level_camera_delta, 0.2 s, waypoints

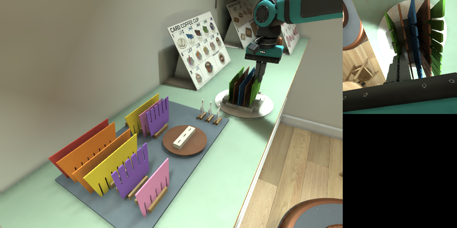R 305 345 699, 0 100 0, -84 0 54, 2. Camera 462, -3 57 82, 100 5 0

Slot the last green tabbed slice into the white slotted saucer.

R500508500500500500498
